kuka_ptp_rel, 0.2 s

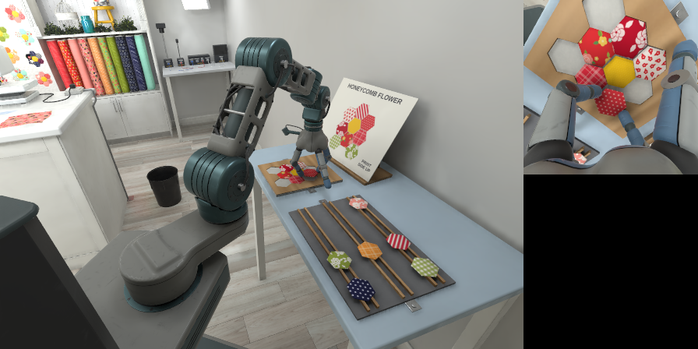R joints 28 -9 32 93 0 55 35, 608 -212 31, -1 0 -100, 59 -81 -1, 48, tips 0 -34 158, 121 0 141, 0 33 157, -122 0 140. Torso joints 541. Base. Camera -216 -325 526, 80 29 -52, 31 -95 -4

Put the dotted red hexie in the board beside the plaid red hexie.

PTP_REL {A1 -0.12, A2 0.03, A3 0.96, A4 0.06, A5 0.02, A6 -1.02, A7 0.07}
GRIP(45.5)
